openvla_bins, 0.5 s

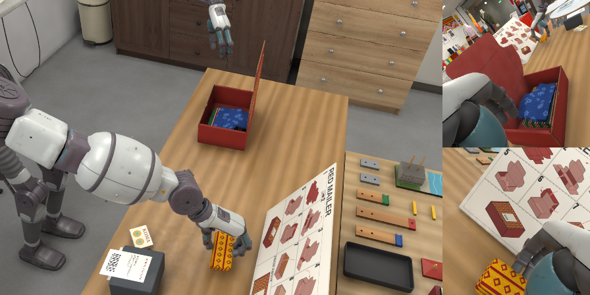R 8 271 1191, -8 75 66, 99 11 0, 51, tips 21 19 153, 30 90 155, 6 90 154. L -11 -387 1710, 0 84 54, -41 -49 77, 84, tips 22 -5 153, 30 -110 155, 6 -110 154. Base. Camera 1050, 8 -74 -66

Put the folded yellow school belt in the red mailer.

136 42 141 128 131 130 78 128 128 128 128 128 128 128 128 128 128 128 128 128 128 128 181 128 128 128 128 128 128 128 128 128 128 128 128
